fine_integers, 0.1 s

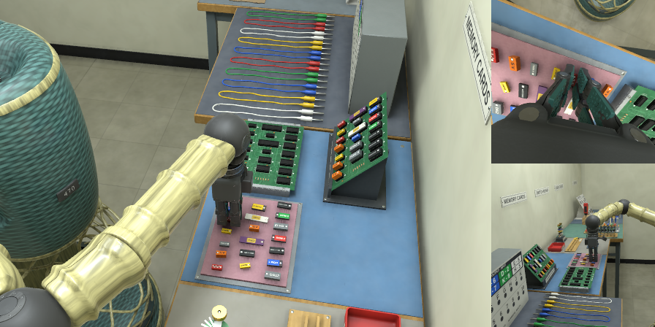R 546 146 32, 0 0 -100, -44 90 0, 9. Camera 989 -457 911, -40 60 -69, 83 55 0
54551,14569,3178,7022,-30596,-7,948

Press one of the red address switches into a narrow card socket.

54453,14556,3943,7024,-30594,-2,0
